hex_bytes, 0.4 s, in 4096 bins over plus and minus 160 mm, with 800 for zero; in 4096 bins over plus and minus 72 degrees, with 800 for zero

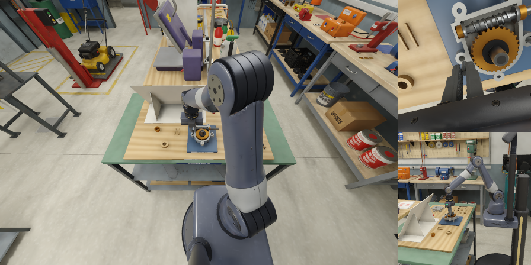R -34 596 444, 0 100 -1, 100 0 -1, 8. Base. Head 0 54. Camera 714, 0 81 58, 100 0 0

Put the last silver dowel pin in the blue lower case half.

8287D785A800800800FFF800800800800800
